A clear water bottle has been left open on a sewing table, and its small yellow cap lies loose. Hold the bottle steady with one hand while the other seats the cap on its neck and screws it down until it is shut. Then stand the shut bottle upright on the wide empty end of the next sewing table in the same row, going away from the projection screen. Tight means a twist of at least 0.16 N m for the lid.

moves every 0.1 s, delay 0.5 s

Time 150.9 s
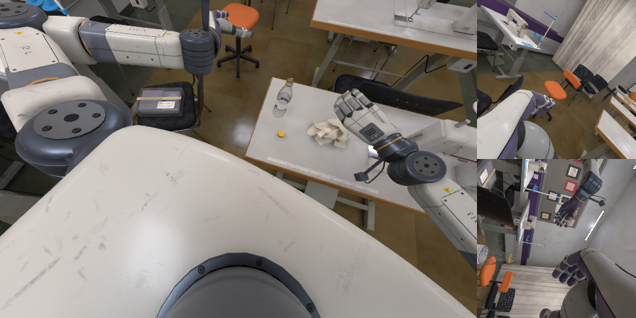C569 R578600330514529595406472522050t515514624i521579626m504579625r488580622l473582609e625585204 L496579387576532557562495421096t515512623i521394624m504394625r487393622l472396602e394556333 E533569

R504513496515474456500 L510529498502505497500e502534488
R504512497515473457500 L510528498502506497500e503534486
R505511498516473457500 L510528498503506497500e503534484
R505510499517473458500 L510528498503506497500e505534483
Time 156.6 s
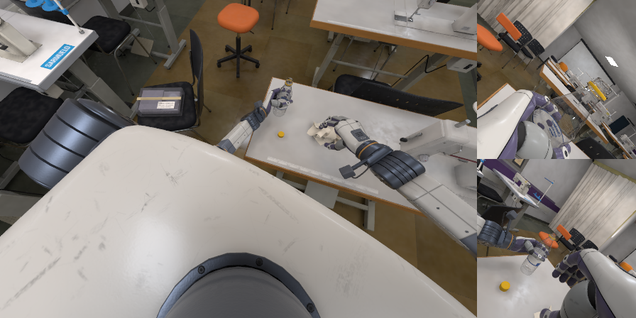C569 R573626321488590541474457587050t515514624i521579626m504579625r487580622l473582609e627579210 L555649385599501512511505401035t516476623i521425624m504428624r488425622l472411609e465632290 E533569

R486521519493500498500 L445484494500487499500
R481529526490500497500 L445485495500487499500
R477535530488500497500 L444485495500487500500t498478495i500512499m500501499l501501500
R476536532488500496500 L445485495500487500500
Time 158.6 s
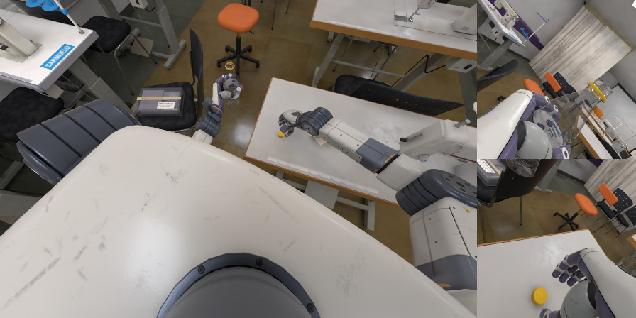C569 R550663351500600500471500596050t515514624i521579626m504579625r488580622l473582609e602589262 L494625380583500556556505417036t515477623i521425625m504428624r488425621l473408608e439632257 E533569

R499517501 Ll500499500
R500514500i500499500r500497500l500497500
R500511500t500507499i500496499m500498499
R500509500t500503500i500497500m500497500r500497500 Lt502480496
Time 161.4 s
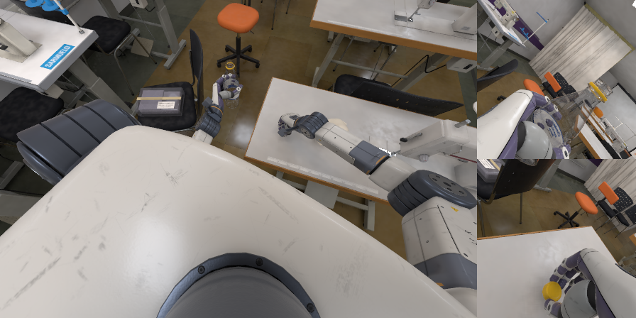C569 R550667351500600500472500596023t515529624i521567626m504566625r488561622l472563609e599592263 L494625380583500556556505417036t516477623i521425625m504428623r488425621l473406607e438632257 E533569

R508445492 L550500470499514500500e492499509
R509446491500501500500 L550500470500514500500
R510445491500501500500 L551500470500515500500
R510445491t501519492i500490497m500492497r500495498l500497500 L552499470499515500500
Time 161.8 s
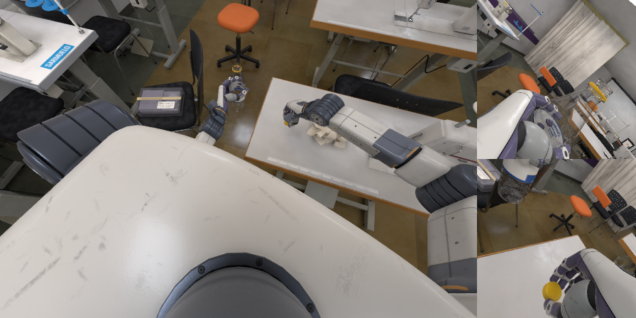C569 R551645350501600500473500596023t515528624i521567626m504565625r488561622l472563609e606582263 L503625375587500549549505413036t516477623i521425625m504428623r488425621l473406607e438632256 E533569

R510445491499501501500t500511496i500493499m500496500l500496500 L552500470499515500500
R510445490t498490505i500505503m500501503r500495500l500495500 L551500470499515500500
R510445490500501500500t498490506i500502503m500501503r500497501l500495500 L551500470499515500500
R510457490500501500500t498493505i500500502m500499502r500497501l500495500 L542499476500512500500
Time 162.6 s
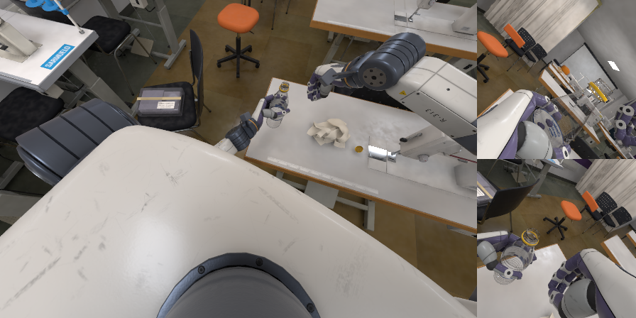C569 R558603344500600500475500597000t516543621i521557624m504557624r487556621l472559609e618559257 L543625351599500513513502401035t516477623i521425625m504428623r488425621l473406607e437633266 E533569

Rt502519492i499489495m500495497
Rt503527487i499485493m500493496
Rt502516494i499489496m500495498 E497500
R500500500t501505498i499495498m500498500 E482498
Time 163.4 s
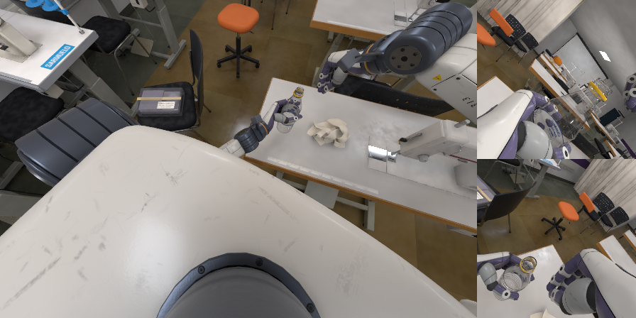C569 R560594342500600500476500597000t514547622i523552625m504551624r487551621l473553609e620554255 L551625346600500505505503400036t516477623i521424625m504428623r488425621l473406607e439634271 E533569

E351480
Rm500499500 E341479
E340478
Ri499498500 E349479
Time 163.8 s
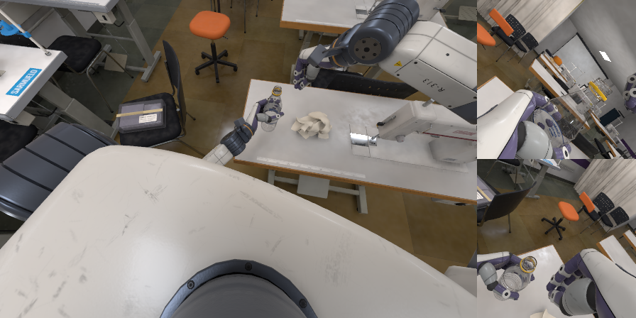C567 R538594352500600500457500590000t514544623i522552626m504551625r487551621l473553609e614554279 L528625354597500525525503403036t516477623i521424625m504428623r488425621l473406607e433634258 E522567

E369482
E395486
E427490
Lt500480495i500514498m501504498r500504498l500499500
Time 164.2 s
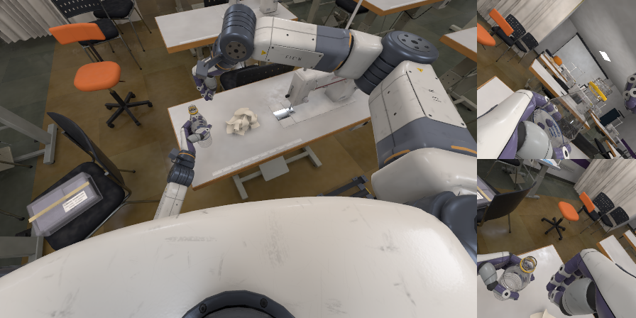C562 R462596352500600500412500548000t514544623i522552626m504551625r487551621l473553609e567555338 L453626348564500577577503436036t516477623i521424625m504428623r488425621l473406607e433635215 E486562

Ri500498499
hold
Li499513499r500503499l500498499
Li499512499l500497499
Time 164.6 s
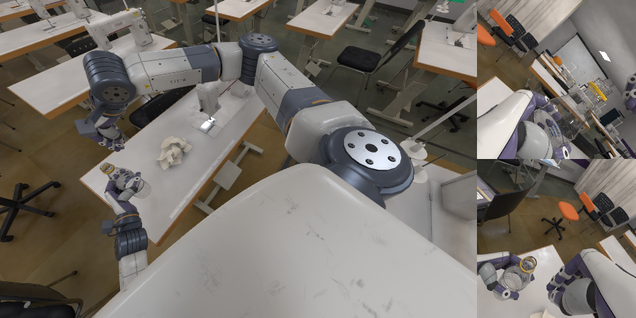C558 R406597315500600500400500495000t514544623i522553626m504551625r487551621l473553609e502556358 L400628307514500599599503486036t516477623i521424625m504428623r488425621l473406607e453636183 E454558

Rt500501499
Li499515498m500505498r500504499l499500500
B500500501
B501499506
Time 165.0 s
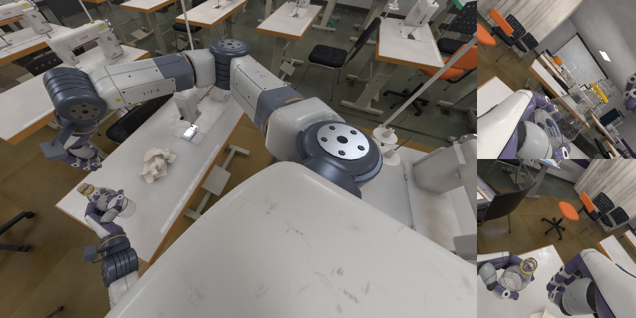C557 R399597306500600500401500485000t514544623i522553626m504551625r487551621l473553609e491557357 L394628298504500600600503496035t515477623i521424625m505428623r488425620l473405607e458637179 E449557

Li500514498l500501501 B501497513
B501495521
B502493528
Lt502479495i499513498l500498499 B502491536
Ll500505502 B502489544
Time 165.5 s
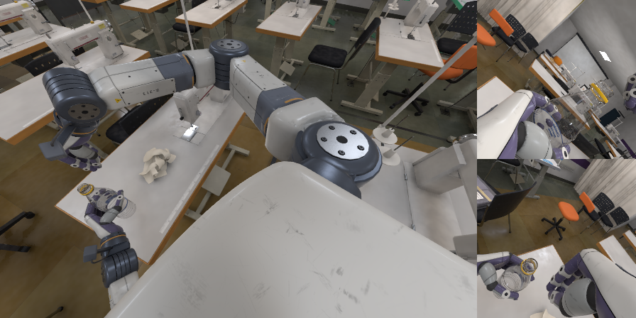C557 R399597306500600500401500485000t514543623i522552626m504551625r487551621l473553609e491557357 L394628298504500600600503496035t515477623i521424625m504429622r487425620l472404607e458637179 E449557

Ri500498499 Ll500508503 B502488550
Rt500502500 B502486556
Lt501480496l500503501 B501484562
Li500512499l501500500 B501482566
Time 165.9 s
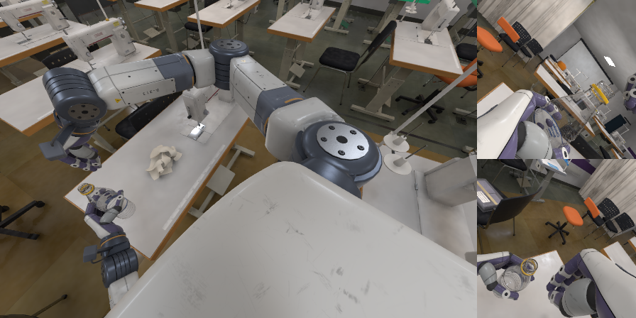C557 R399597306500600500401500485000t514543623i522552626m504551625r487551621l473553609e492557357 L394628298504500600600503496035t515477623i522425625m504429622r487425620l472405607e457637179 E449557

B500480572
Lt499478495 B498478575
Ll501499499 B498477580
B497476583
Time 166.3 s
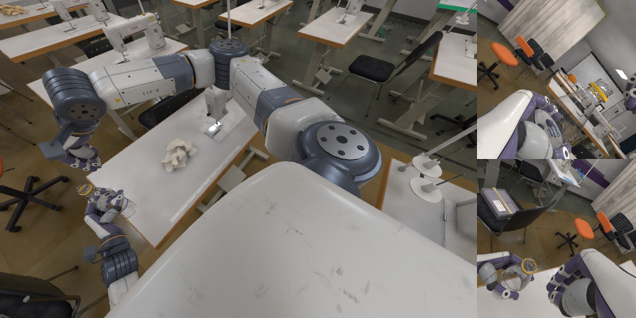C557 R399597306500600500401500485000t514543623i522552626m504551625r487551621l473553609e493557357 L394628298504500600600503496035t517477623i521425625m504429622r488426620l472409609e456637179 E449557

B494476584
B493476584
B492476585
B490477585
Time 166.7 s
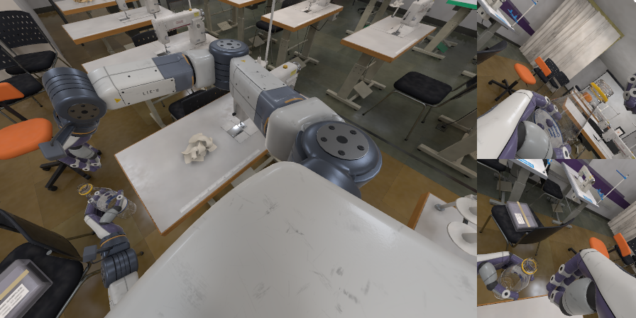C557 R399597306500600500401500485000t514544623i522553626m504551625r487551621l473553609e494557357 L394628298504500600600503496036t516477623i521424625m504429622r488426620l472407608e456637179 E449557

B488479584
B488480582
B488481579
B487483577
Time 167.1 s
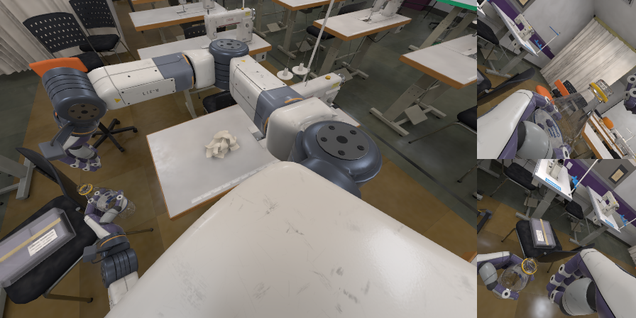C557 R399597306500600500401500485000t514544623i522553626m504551625r487551621l473553609e494557357 L394628298504500600600503496036t516477623i521424625m504429622r488426620l473407608e455637180 E449557

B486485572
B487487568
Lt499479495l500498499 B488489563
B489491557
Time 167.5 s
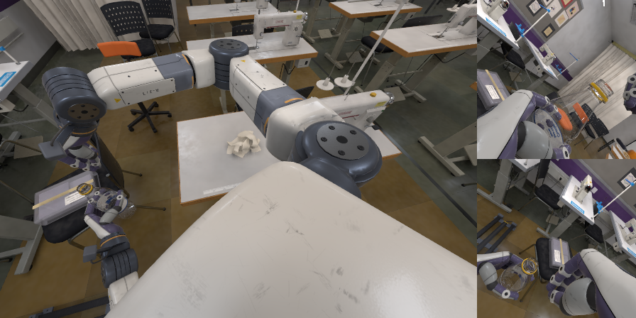C557 R399597306500600500401500485000t514544623i522553626m504551625r487551621l473553609e493557358 L394628298504500600600503496036t516477623i521424625m504429622r488426620l473407608e455637180 E449557

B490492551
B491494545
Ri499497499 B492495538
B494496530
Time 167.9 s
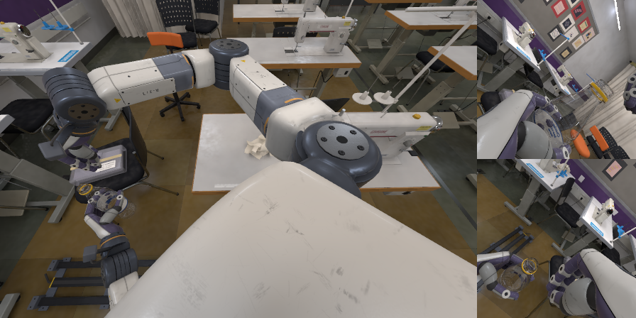C557 R399597306500600500401500485000t514544623i522553626m504551625r487551621l473553609e493557358 L394628298504500600600503496036t516477623i521424625m504429622r488426620l473407608e456637180 E449557

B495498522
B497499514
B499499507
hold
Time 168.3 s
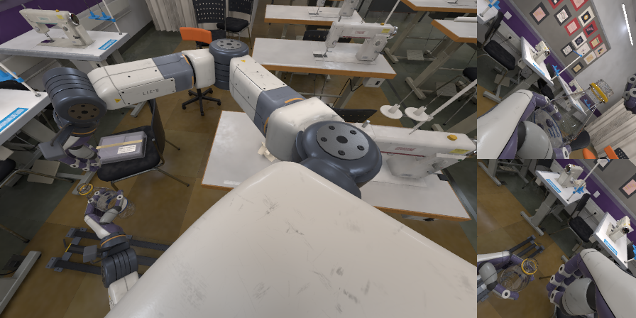C557 R399597306500600500401500485000t514544623i522553626m504551625r487551621l473553609e492557358 L394628298504500600600503496035t516477623i521424625m504429622r488426620l473406607e457637179 E449557

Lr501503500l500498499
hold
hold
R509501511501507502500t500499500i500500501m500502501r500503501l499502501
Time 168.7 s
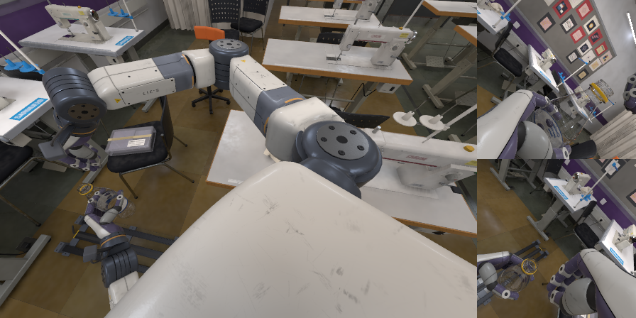C557 R399597306500600500401500485000t514544623i522552626m504551625r487551621l473553609e491557358 L394628298504500600600503496035t516477623i521424625m504429622r488426620l473406607e458637179 E449557

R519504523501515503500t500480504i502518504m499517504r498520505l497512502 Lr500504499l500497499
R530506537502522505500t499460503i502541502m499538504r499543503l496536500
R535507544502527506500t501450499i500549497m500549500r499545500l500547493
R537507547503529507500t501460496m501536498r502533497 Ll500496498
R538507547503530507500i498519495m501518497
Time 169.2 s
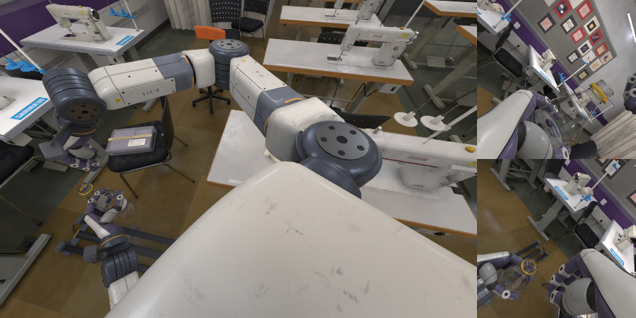C557 R399597306500600500401500485000t514544623i522552626m504551625r487551621l473553609e491557357 L394628298504500600600503496035t515477623i521424625m504429622r488426620l473405607e458637179 E449557

R538507546503530507500m500508497r501509497l501506496
R539507546503530506500t500498499i499505498r500505498 Lt503479495l499502501
R541509544503530505500
R542509541503528504500
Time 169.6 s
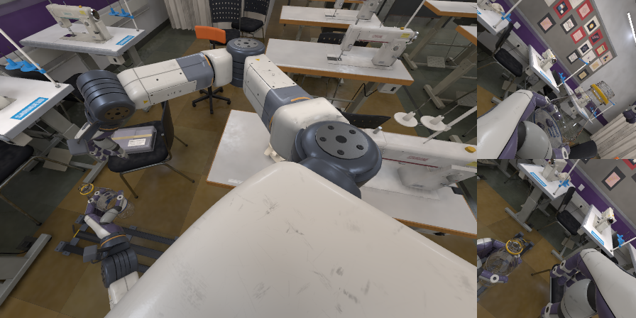C557 R408599318494600503401494511061t514510627i524587629m503585630r486588626l469585610e503558362 L394628298504500600600503496035t514477623i521424625m504429622r488426620l473403606e458637179 E449557

R545510538503528503500m500501500
R547510535503527501500 Li499513498l500501500
R549511532503526500500
R550512531503525499500
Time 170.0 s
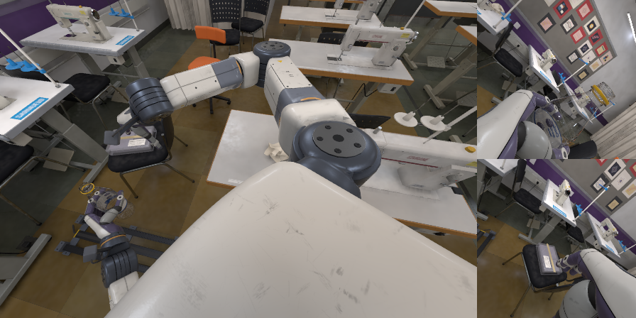C557 R422602336487599510414484548096t515488623i521603625m504605625r487606622l472602604e520561366 L394628298504500600600503496035t514477623i521424625m504429622r488426620l473401605e458637179 E449557

R551512530503524499500 Ll501500500
R551512529503524499500
R550511529503524499500
R550511529502524499500 Ll500498499
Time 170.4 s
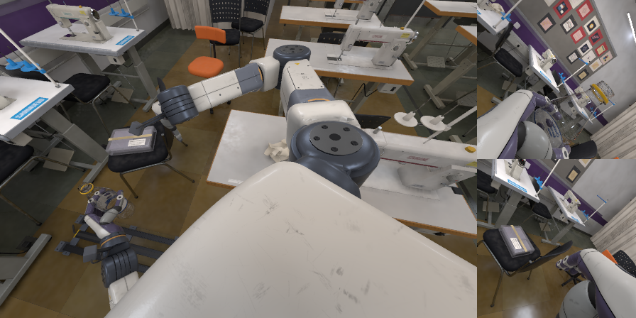C557 R439605352487598518438478575096t515488623i521601626m504606625r487607621l472601604e534563365 L394628298504500600600503496035t515477623i521424625m504429622r488427620l472404607e458637179 E449557

R551511529502525499500
R552512528502525499500
R552513526501525499500
R553514524500526499500
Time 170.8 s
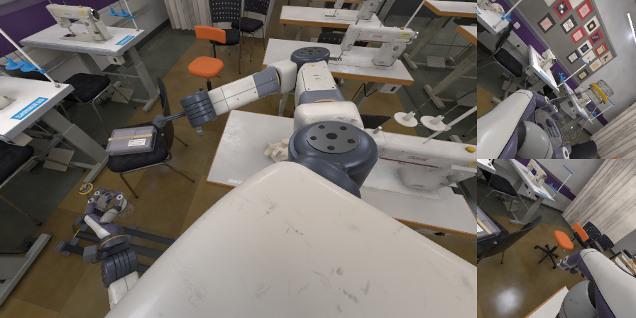C557 R459609364495597525466475590096t515488623i521601626m504607625r487607621l472601604e546563364 L394628298504500600600503496035t516477623i521425625m504429622r488427620l473405607e458637179 E449557

R553515522498526499500 Lt500480496l500497499
R554516520497527499500
R555516518497527500500
R555516516497526500500 Lt502478495l499500500
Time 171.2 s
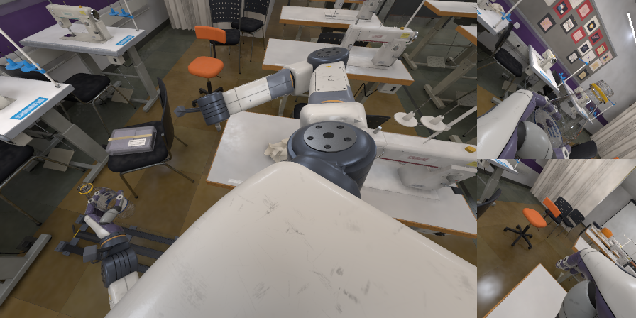C557 R479614375504596528496472596096t515488623i521601626m504607625r487607621l472601604e557562361 L394628298504500600600503496035t516477623i521425625m504429622r488427620l473404607e458637179 E449557

R555516516496526500500
R556517516495527500500
R556517516495527500500 Lt502479495l500499500
R556517516496527500500
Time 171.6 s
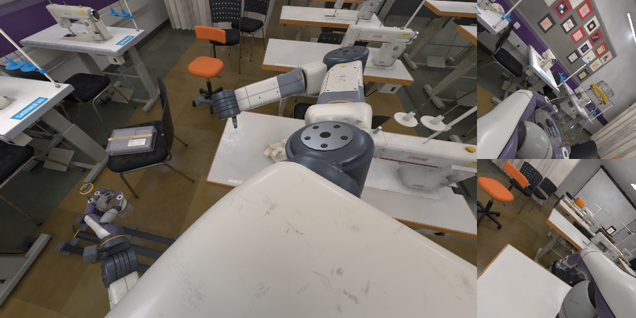C557 R500620384514596523530474592096t515488623i521601626m504607625r487607621l472601604e566560357 L394628298504500600600503496035t515477623i521425625m504429622r488427620l473402606e458637179 E449557

R556518515496526501500
R556519513496525501500 Ll500502501
R556520510496524501500
R556521507497523502500
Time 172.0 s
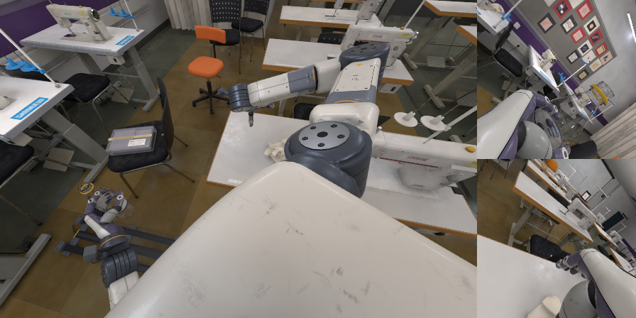C557 R522626390519597512560479577096t515488623i521601626m504607625r487607621l472601604e574557353 L394628298504500600600503496035t515477623i521425625m504429622r488427620l472403606e458637179 E449557

R557523504497523503500
R556524501497521503500
R556525499497520504500
R556526497498520504500e506500495 Le500500499
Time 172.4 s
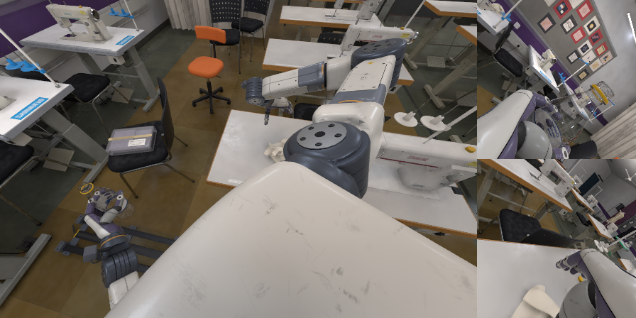C557 R543633395520598499584484552096t515488623i521601626m504607625r487607621l472602604e579554349 L394628298504500600600503496035t515477623i521425625m504429622r488427620l472403606e458637179 E449557

R556526497498519504500
R554526496498519504500 Lt502479495l500499500
R556527495498519504500
R553526495498518504500
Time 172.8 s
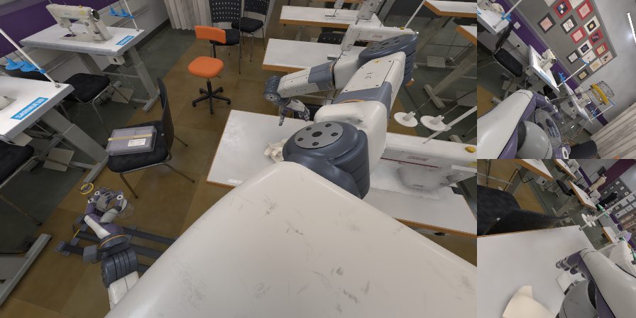C557 R565642397515598489596489525096t515488623i521601626m504607625r487607621l472602604e582552347 L394628298504500600600503496035t515477623i521425625m504429622r488427620l472403606e458637179 E449557

R548523496498516504500
R538518498498513503500
R523510499499508501500
R509503500500503500500
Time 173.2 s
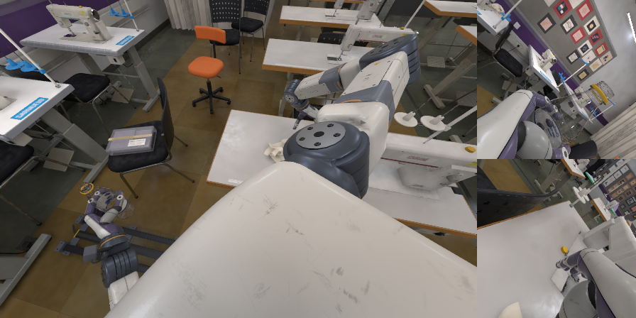C557 R586652395505598483600495500096t515488623i521601626m504607625r487607621l472602604e583552346 L394628298504500600600503496035t515477623i521425625m504429622r488427620l472403606e458637179 E449557

hold
hold
hold
hold
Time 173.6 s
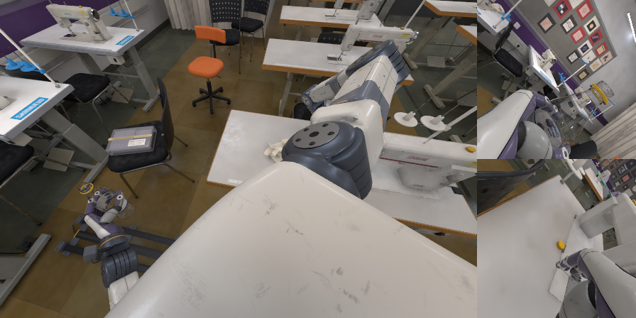C557 R604662394496598480597500478096t515488623i521601626m504607625r487607621l472602604e579557349 L394628298504500600600503496035t515477623i521425625m504429622r488427620l472403606e458637179 E449557

Ll500498499
hold
hold
Rl500502499
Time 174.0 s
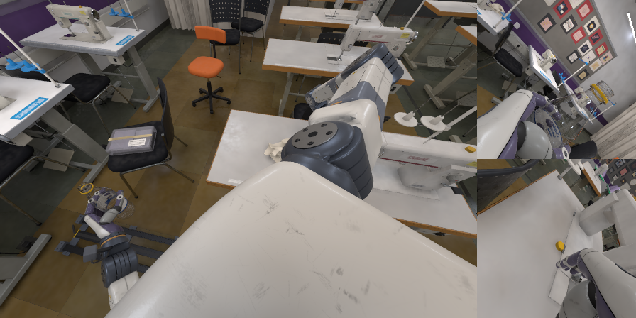C557 R606662394495598480597500475096t515488623i521601626m504607625r487607621l472602603e578558350 L394628298504500600600503496035t515477623i521425625m504429622r488427620l472403606e458637179 E449557

hold
Ll500497499
hold
Ll500502501
Ll500499500
hold
Li500513498l500502501
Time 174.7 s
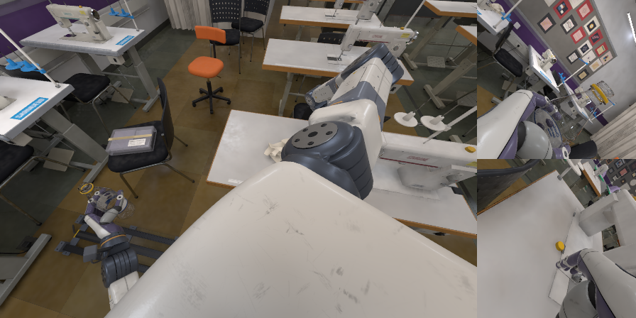C557 R606662394495598480597500475096t515488623i521602626m504607625r487607621l472604602e578558350 L394628298504500600600503496035t515477623i521425625m504429622r488427620l472403606e458637179 E449557

hold
hold
hold
hold
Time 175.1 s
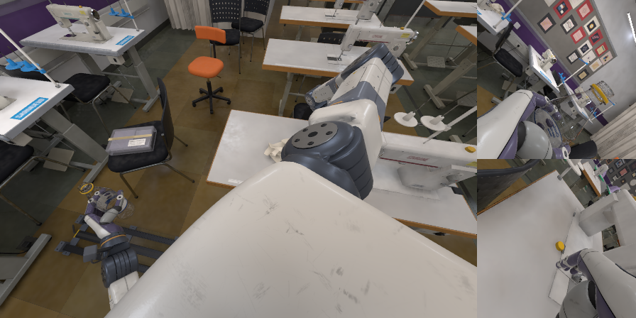C557 R606662394495598480597500475096t515488623i521602625m504607625r487607621l472604602e578558350 L394628298504500600600503496035t515477623i521425625m504429622r488427620l472403606e458637179 E449557

hold
hold
hold
hold
Lt502480496i500512499l501499500
hold
hold
Lt502479495
hold
hold
hold
hold
hold
hold
Li499513498l499498499
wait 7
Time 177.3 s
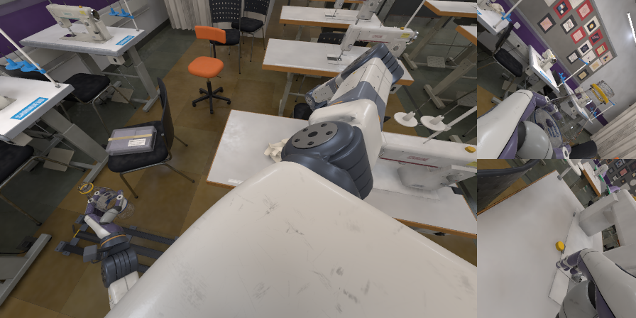C557 R606662394495598480597500475096t515488623i521602625m504607625r487607621l472604602e578558350 L394628298504500600600503496035t516477623i521425625m504429622r488427620l473403606e458637179 E449557

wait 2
Lt501479496l500497499
hold
Ll500496498
Lt502478495l499500500
hold
Ll500501500
hold
Ll500498499
Ll500513505
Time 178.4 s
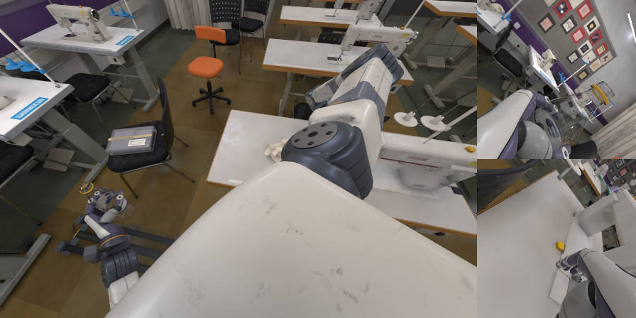C557 R606662394495598480597500475096t515488623i521602625m504607625r487607621l472604602e578558350 L394628298504500600600503496035t515477623i521425625m504429622r488427620l472401605e458637179 E449557

hold
Ll500501501
Lt501479495l501503501
hold
Ll501502501
Lt498479495r500503499l501500500
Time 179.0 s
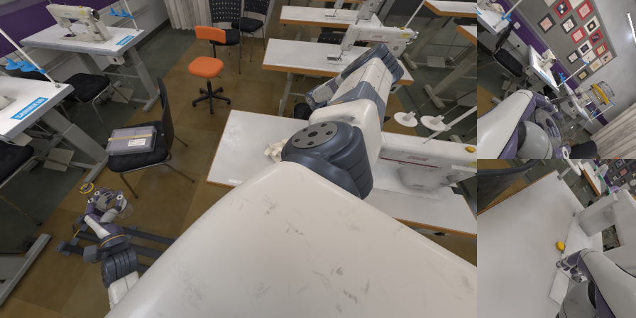C557 R606662394495598480597500475096t515488623i521603625m504607625r487607621l472604602e578558350 L394628298504500600600503496035t515477623i521425625m504429622r488427620l472406607e458637179 E449557

hold
hold
Ll501500500
hold
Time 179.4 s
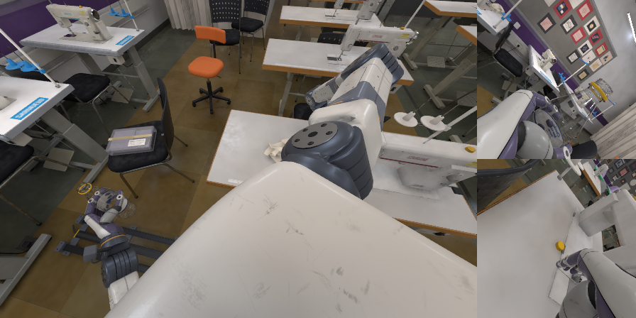C557 R606662394495598480597500475096t515488623i521603625m504607625r487607621l472604602e578558350 L394628298504500600600503496035t518478624i521425625m504430622r488428620l472410609e458637179 E449557

hold
Li500511499l501500500
hold
hold
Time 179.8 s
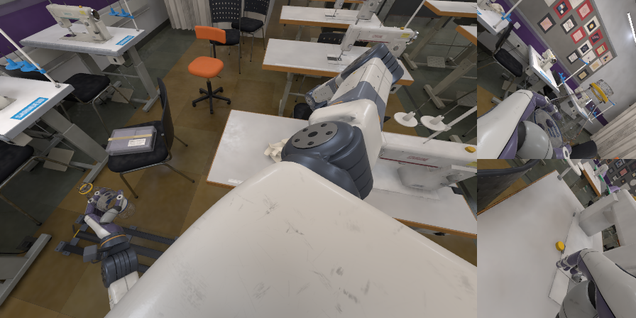C557 R606662394495598480597500475096t515488623i521603625m504607625r487607621l472604602e578558350 L394628298504500600600503496035t516477623i521425625m504430622r488428620l472407608e458637179 E449557

Lt500479495l500499500
hold
R505502498
R516505494
R529509489501500500500
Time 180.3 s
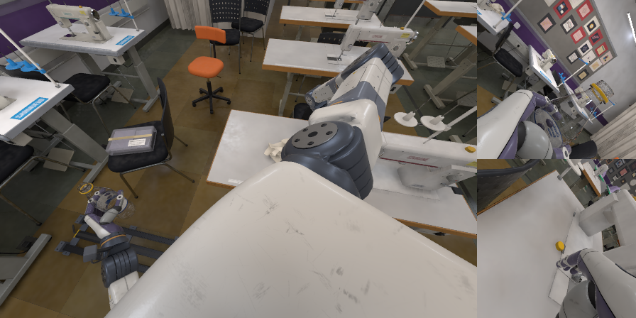C557 R606662394495598480597500475096t515488623i521603625m504607625r487607621l472604602e578558350 L394628298504500600600503496035t516477623i521425625m504429622r488427620l473406607e458637179 E449557

R540513485
R547515482502500500500
R549516481
R547514482502500499500
R542511485
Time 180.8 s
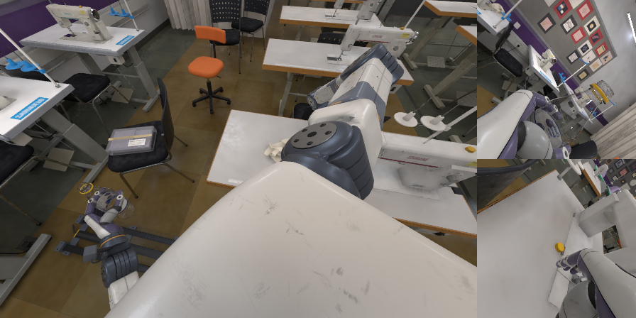C557 R610664392495598480597500475096t515488623i521603625m504607625r487607621l472604602e578558350 L394628298504500600600503496035t516477623i521424625m504429622r488427620l473405607e458637179 E449557

R534508487
R525507490
R517508493 Li500513498l500499499
R509510497
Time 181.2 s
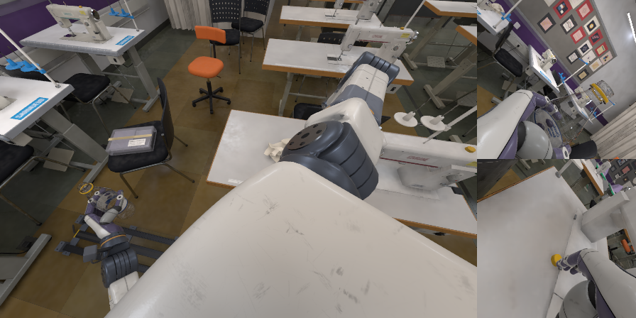C557 R628670386495598482597501475096t515488623i521603625m504607625r487607621l472604602e578561350 L394628298504500600600503496035t516477623i521424625m504429622r488427620l473405607e458637179 E449557

R503511499
R500511500
R498509500 Li500511499
R495505501
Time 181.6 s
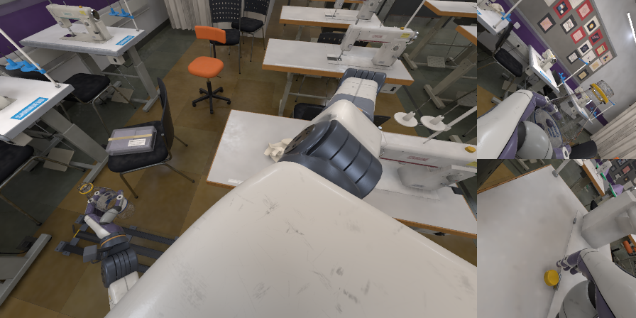C557 R640673381495598483597500475096t515488623i521604625m504607625r487607621l472604602e577569349 L394628298504500600600503496035t516477623i521424625m504429622r488427620l473405607e458637179 E449557

R490502503t500517502i500490501m500488501r500489500l500492504
R487500505t500518502i500489501m500487501r500488500l500491505
R485500505t500516501i500489500m500488500r500488500
R484500505t500511500i500492499m500489499r500488500l501493503
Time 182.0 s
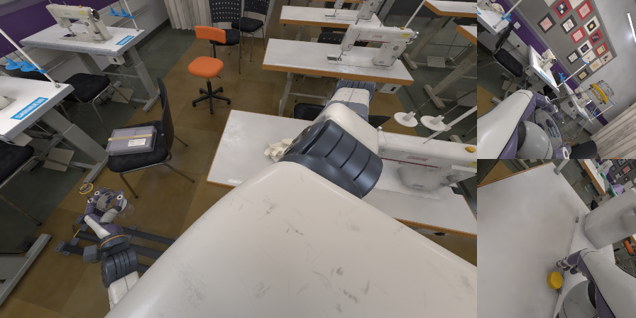C557 R642677381495598483597500475096t515488623i521604625m504607625r487607621l472604602e576575348 L394628298504500600600503496035t516477623i522425625m504429622r488427620l473405607e458637179 E449557

R484500505501500500500t500505500i500491500m500489500r500488500l501491503
R485499506502500500500t500507500i500489500m500488500r500488500l501490502
R485499505503500499500t500505500i500495500m500495500r500495500l500493501
R484500505504500499500i500496500m500495500r500496500l500495500
